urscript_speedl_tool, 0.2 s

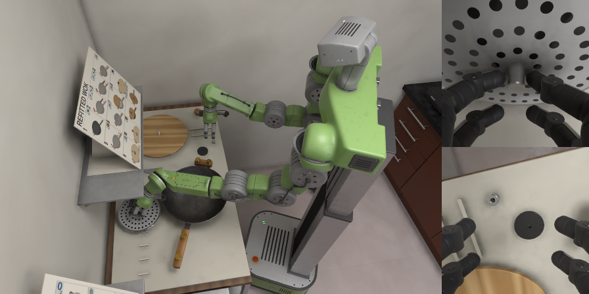R -25 1171 1052, 0 100 0, -3 0 -100, 71, tips 19 -43 146, 18 44 147, -18 43 147, -18 -43 147. L -352 1253 648, -54 84 -9, 16 0 -99, 18, tips 19 17 147, 18 -17 146, -18 -18 146, -18 19 146. Base. Camera 1327, 2 78 63, 100 -2 0

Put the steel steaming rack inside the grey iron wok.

speedl(in_tool([0.000, 0.000, 0.000, 0.00, 0.00, 0.00]), a=5) # right
rq_move(112) # right
set_thumb([0.000, 0.000, 0.000]) # right
set_index([0.000, 0.000, 0.000]) # right
set_middle([0.000, 0.000, 0.000]) # right
set_ring([0.000, 0.000, 0.000]) # right
speedl(in_tool([0.000, 0.000, 0.000, 0.00, 0.00, 0.00]), a=5) # left
rq_move(237) # left
set_thumb([0.000, -0.019, 0.000]) # left
set_index([0.000, 0.022, 0.000]) # left
set_middle([0.000, 0.018, 0.000]) # left
set_ring([0.000, -0.013, 0.000]) # left
set_base([0.000, 0.000, 0.00])
